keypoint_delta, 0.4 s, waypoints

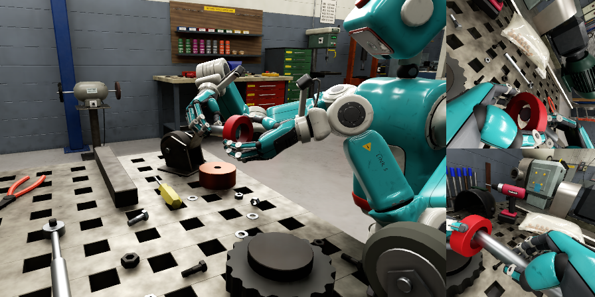R -17 115 527, 38 74 -56, -73 -12 -67, 11, tips 10 20 82, 13 42 83, 3 40 82, -8 37 80, -18 36 72. L 24 104 473, -80 -11 59, 51 -64 57, 47, tips 9 -3 82, 13 -59 83, 2 -61 83, -8 -59 80, -19 -56 72. Camera 315, 0 27 96, 100 -1 0

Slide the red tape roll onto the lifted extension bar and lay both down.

R500500500491498493508501508t504528485i500481491m500492496r500499500l501499500 L486503514493508492507490508t501468493i499518499m500511499r501505500
